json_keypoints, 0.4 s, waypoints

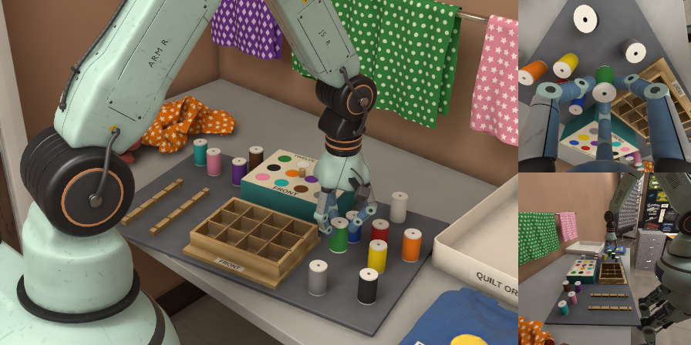R 405 -117 901, 1 -1 -100, -46 89 -1, 27, tips 0 -22 146, 18 11 146, -18 11 146. Base. Camera -447 -712 1603, 64 59 -50, 68 -74 0
{"arm": {"points": [403.9, -115.8, 1020.9, 416.3, -137.5, 901.2, 394.7, -96.1, 900.6], "thumb": [0.0, -21.7, 145.9], "index": [18.3, 10.5, 146.0], "middle": [-18.3, 10.7, 146.3]}, "base": [0.0, 0.0, 0.000]}

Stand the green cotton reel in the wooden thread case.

{"arm": {"points": [401.0, 30.3, 1032.5, 406.9, 15.3, 912.5, 398.2, 46.0, 912.5], "thumb": [0.0, -11.3, 141.6], "index": [6.2, 3.4, 140.0], "middle": [-5.7, 3.2, 140.1]}}
